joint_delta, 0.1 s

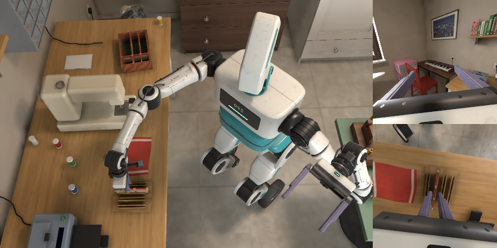R joints 92 13 -92 41 -87 91 -108, 631 -170 40, 0 0 -100, 69 72 0, 20. L joints -11 58 87 144 -96 82 30, 344 423 397, 100 1 -7, 2 -99 13, 128. Torso joints 257. Base. Camera 782 441 1463, -33 -39 -86, -72 69 -5

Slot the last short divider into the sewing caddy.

R484500496501495483501500
